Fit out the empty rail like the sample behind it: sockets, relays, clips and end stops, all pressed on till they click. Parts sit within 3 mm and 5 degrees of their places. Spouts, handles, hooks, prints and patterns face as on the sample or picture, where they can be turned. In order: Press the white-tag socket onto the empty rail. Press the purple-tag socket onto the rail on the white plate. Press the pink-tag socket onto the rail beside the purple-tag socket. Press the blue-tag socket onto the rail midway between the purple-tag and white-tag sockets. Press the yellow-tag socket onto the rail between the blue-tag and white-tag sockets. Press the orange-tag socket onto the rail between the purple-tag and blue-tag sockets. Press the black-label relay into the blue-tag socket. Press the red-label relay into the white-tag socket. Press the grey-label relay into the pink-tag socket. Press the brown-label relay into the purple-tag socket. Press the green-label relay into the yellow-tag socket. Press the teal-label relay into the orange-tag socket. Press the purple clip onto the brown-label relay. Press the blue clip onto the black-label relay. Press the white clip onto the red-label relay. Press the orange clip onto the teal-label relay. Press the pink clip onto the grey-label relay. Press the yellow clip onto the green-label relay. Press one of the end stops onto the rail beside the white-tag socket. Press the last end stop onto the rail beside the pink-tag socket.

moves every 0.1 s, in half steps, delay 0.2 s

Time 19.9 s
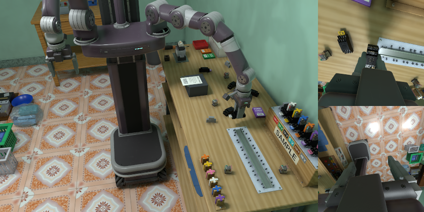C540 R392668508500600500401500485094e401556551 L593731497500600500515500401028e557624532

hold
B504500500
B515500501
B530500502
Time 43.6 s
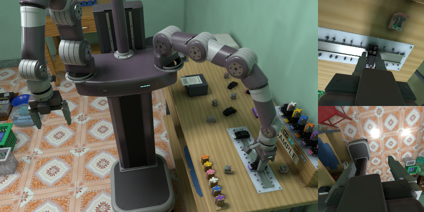C540 R403668426500600500401500484094e412557469 L602742429500600500514500401028e571626454

L504454536500506500500
L511466566501512502512
L519480591501516502500
L523492609500518500500
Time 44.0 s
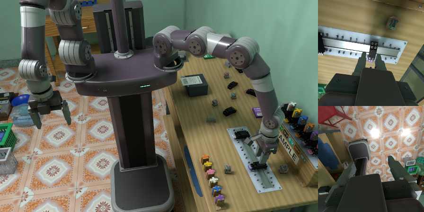C540 R403668426500600500401500484094e412557469 L602733430501600500512499401028e572616456

L523498618500520500500
L523498619502522499500
L523498619503522501500
L523498618502520499500
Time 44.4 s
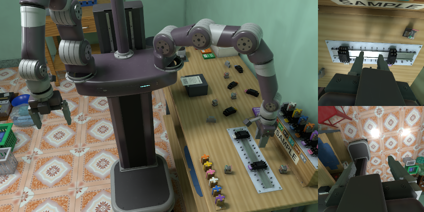C540 R403667426500600500401500484094e412557469 L607730450500600499500499400040e578610469

L523498618500520500500
L523498619502522499500
L523498619502520499500
L523498619502520499500
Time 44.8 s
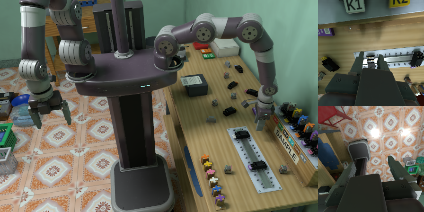C540 R403668426500600500401500484094e412557469 L613730478500600499483499401040e583608486

L523498619502520499500
L525498619502522499500
L525498619503522501500
L523498619503520501500
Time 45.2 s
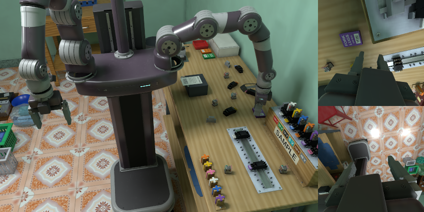C540 R403667426500600500401500484094e412557469 L618729503500600499468499405040e586609504

L523498618502520499500
L524498617502520499500
L523498618502520499500
L523500613502520499500
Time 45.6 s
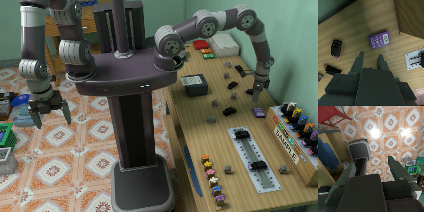C540 R403667426500600500401500484094e412557469 L623729525500600499455499411040e585614521

L520504599502518499500
L515510579502514499500
L510518549502508499500
L504524522502504499500
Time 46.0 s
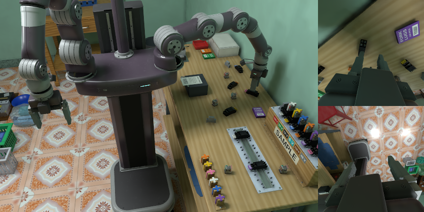C540 R403667426500600500401500484094e412557469 L629730552500600499441499419040e583623534

L501518506
hold
hold
hold
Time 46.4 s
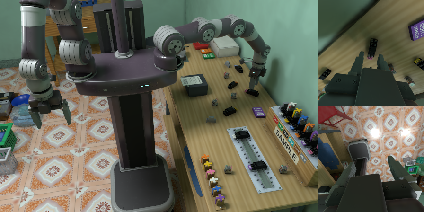C540 R403667426500600500401500484094e412557469 L630734559499600499438499422040e582631537

hold
L499498498
hold
hold
L499498498
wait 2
L500504496
L500512491
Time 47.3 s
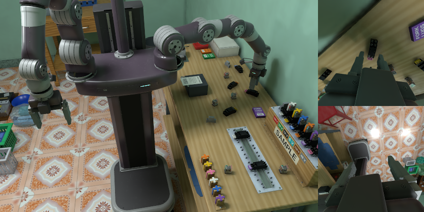C540 R403667426500600500401500484094e412557469 L631734558500600500438500422040e582631537

L500518491
L501522493
L500526496
L499528498
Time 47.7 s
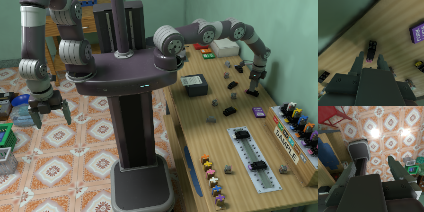C540 R403667426500600500401500484094e412557469 L631738557500600500438500422040e583634537

L500522500
L500516500
L499510498
L497506499
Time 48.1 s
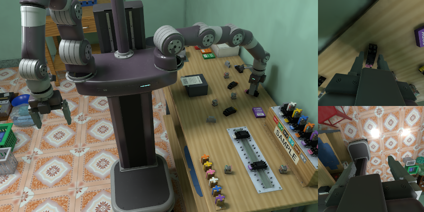C540 R403667426500600500401500484094e412557469 L631743557500600500438500422040e582641536

hold
hold
L499496498502500499460
hold
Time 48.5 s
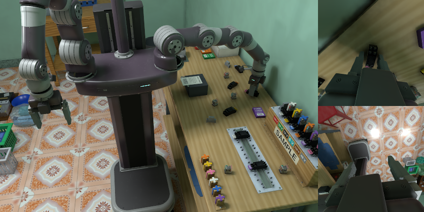C540 R403667426500600500401500484094e412557469 L631745557500600500438500422040e582643536

L497498499
hold
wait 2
L497482499
L497462499
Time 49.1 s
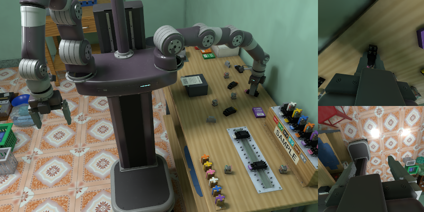C540 R403667426500600500401500484094e412557469 L631745557500600501438500422022e582642536

L497434495
L495414485498498501500
L491402462498494501500
L485404436500490500500
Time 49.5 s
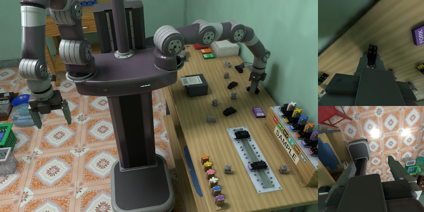C540 R403667426500600500401500484094e412557469 L631737557501600501438501422022e583633536

L480418410501486502500
L476436394499482503500
L476456383498480501500
L476468379498480501500
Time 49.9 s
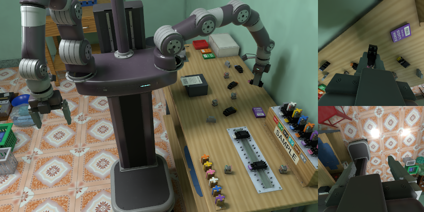C540 R403667426500600499401500484094e412557469 L629718544501600501443502418022e582610529

L475480377498480501500
L474486375498480501500
L474492375498478501500
L474496375498478501500
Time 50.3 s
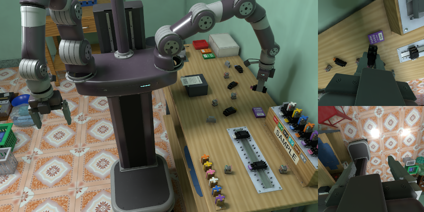C540 R403667426500600500401500484094e412557469 L624711519501600501456501410022e581598514

L474498375498480501500
L474500375498480501500
Re500502500 L474498375497480499500e494496421
L474498375497478499500
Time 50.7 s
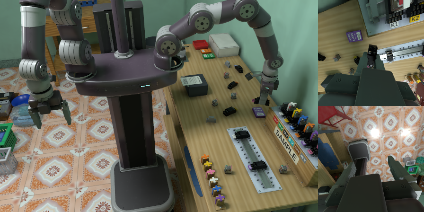C540 R403667426500600500401500484094e412557469 L619710496500600501469501405022e579594497

L474500375497478499500
L474502375498480501500
L474504375498480501500
L475508377497478499500
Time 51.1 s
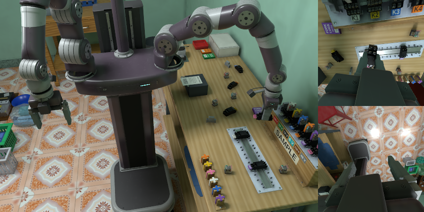C540 R403668426500600500401500484094e412557469 L614710470500600501484501401022e577594480

L474518380497480499500
L475528381497480499500
L477546387497480499500
L479562399497482499500
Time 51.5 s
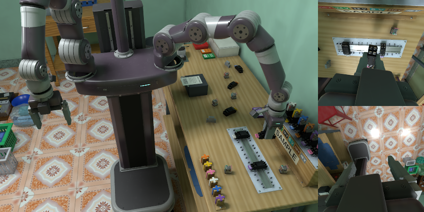C540 R403668426500600500401500484094e412557469 L608713441500600501500501400022e572600464

L483576426497488499500
L490580451497492499500
L493568477
L497546493
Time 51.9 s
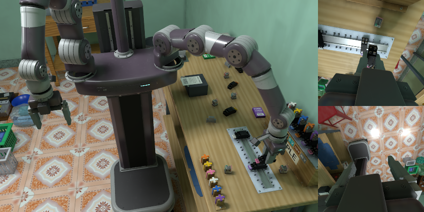C540 R403668425500600500401500484094e412557469 L604726420500600501513501401022e568617452

L499522498
L498506501
hold
hold
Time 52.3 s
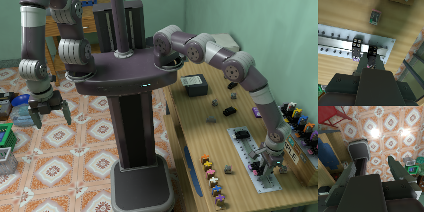C540 R403667426500600500401500484094e412557469 L603737417500600500514500401022e568628450

hold
hold
L499498503
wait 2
L497500504
L499504503
L499510503
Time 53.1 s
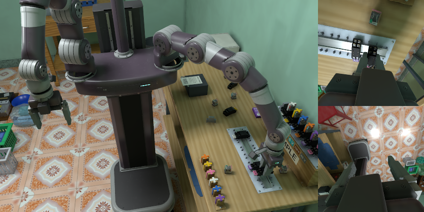C540 R403668426500600500401500484094e412557469 L603737417500600500514500401022e568629450

L498514501
L498514501
L498512501
L501508502
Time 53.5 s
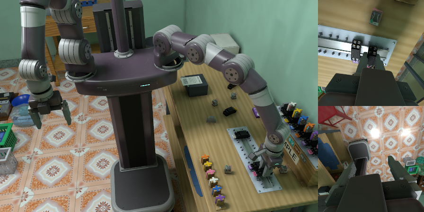C540 R403668426500600500401500484094e412557469 L603739417500600501514500401022e568631450

L504506503
L501504502
L499504503
hold
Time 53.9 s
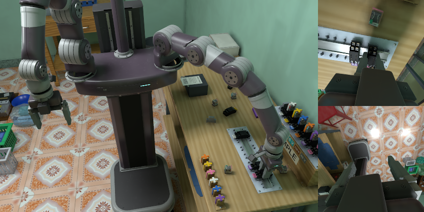C540 R403668426500600500401500484094e412557469 L603742417500600500514500401022e568634451

hold
L496504502
L498508501
L499514503
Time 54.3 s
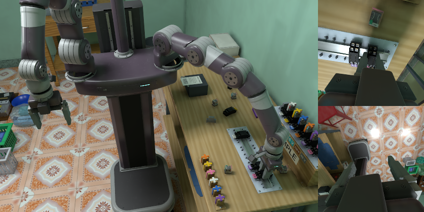C540 R403668426500600500401500484094e412557469 L604743417500600500514500401022e568635451

L499520503
L497524504
L497528504
hold
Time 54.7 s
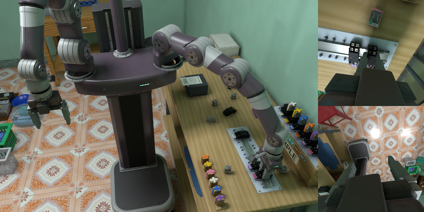C540 R402668426500600500401500484094e412557469 L604743417501600500514500401022e568636451

L497524504
L497516504
L497508504
L497500504
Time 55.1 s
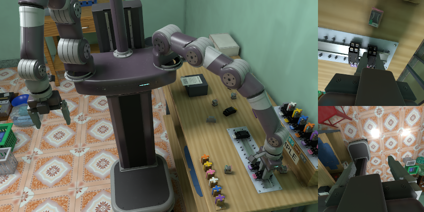C540 R402668426500600500401500484094e412557469 L604743417501600500514500401022e568637451

L497496504
L497494504
hold
hold
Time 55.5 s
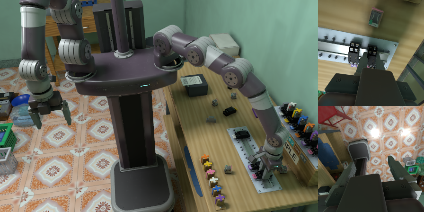C540 R403668425500600500401500484094e412557469 L604743417500600500514500401022e568635451

L497496504500500500510
L499498503500500500506
hold
L498498501
hold
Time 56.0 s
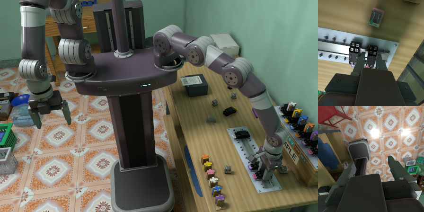C540 R403667426500600500401500484094e412557469 L604743418500600500514500401028e568635451

hold
hold
hold
L498482501
L499462503
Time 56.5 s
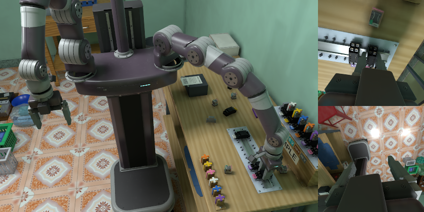C540 R403668426500600500401500484094e412557469 L604743417500600500514500401028e568635451

L498436505
L500418513500504500500
L509412538500514500500
L517416565501522502512
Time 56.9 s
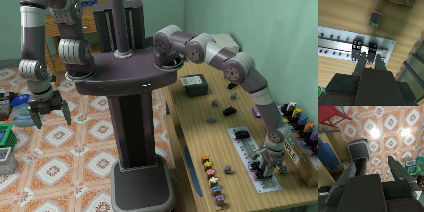C540 R403668426500600500401500484094e412557469 L604738418501600500514500401028e568627451

L525434590501532502500
L531454607501538502500
L534472614503542501500
L536482618503542501500
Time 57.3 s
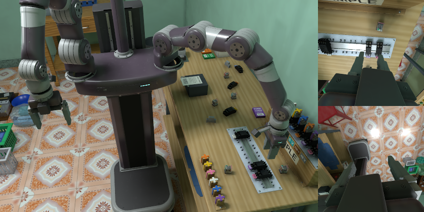C540 R403668426500600500401500484094e412557469 L608719430501600499499499400040e571608458

L534490619502542499500
L535496621500544500500
L535498621501544502500
L535498621503544501500
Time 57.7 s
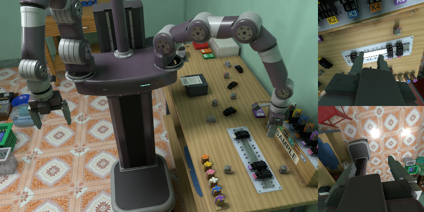C540 R403668426500600500401500484094e412557469 L616715454501600499468499405040e577601473

L537498620502544499500
L537500620502544499500
L535500621502544499500
L535502621502542499500
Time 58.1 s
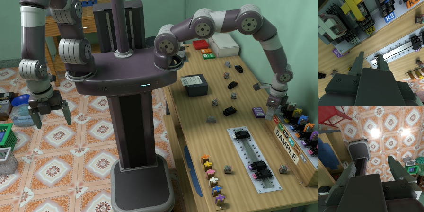C540 R403667426500600500401500484094e412557469 L624715479500600499440499420040e582602489

L536506618502542499500
L536516618502542499500
L534530614502542499500
L532544604502538499500
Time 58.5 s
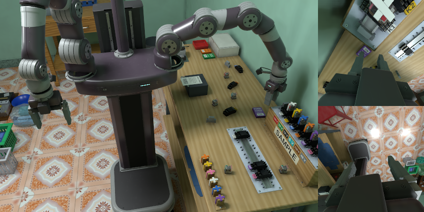C540 R403667426500600500401500484094e412557469 L632715504500600499418499443040e585606505

L524560584502530499500
L517566559501522497500
L508560531501512497500
L502544513
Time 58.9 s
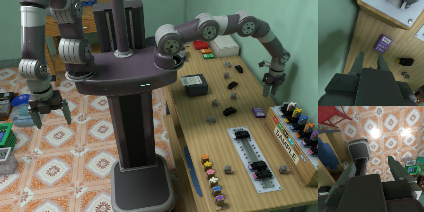C540 R403667426500600500401500484094e412557469 L639725525499600499405499467040e588621517

L499524503
hold
hold
L500498500500502500500
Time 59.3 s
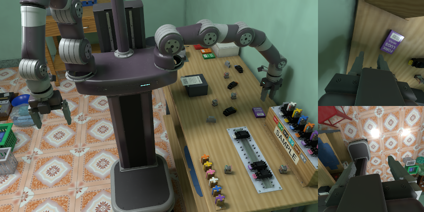C540 R403667426500600500401500484094e412557469 L640735529500600500404499472040e588632520

hold
hold
hold
hold
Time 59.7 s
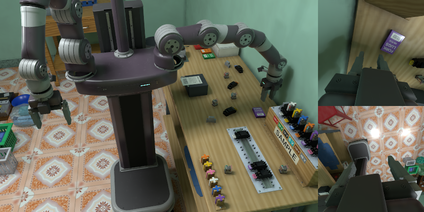C540 R403667426500600500401500484094e412557469 L641735529500600500404500473040e588633520

L497498499
L496498497
hold
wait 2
B498500500
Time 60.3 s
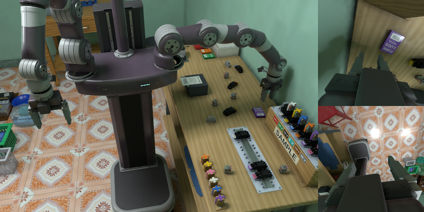C540 R403667426500600500401500484094e412557469 L640735529500600500404500473040e588633520

B491500500
B480500500
B470500500
B461500500
B452500500
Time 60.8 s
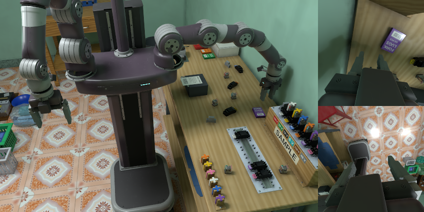C540 R403668428500600500401500484094e411557473 L640735532500600500404500473040e587633524

B445501499
B440501499
B436500500
B433500500
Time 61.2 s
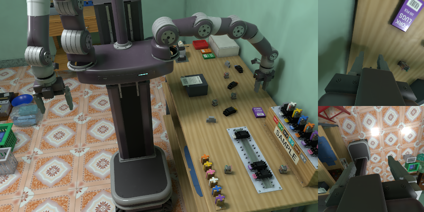C540 R400667446500600500401500484094e408557493 L637735549500600500404500473040e584633543

B432500500
B433500500
B435500500
B439501499
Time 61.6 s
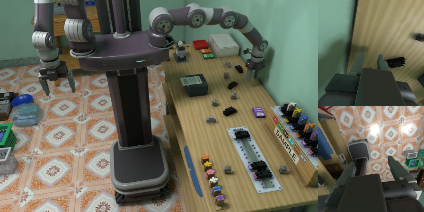C540 R396667474500600500401500485094e404557521 L634735577500600500404500473040e580633571

B445501499
B452500500
B460500500
B469500500
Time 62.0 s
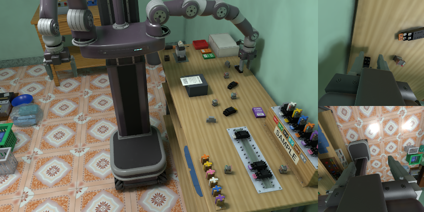C540 R391667505500600499401500485094e400557547 L629735607500600499404500474040e576633597

B479500500
B490500500
hold
hold
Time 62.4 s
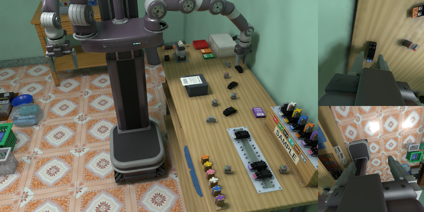C540 R389667519500600499401500485094e398557561 L627735621500600499404500473040e574633611

hold
hold
hold
L497504504
